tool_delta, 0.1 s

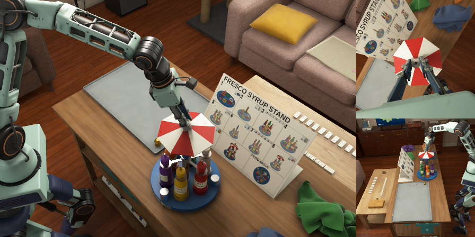R 18 826 697, 35 94 -1, -4 0 -100, 26. Base. Camera 1184, -1 76 65, 100 1 0

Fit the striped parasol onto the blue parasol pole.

R498500506500500500474
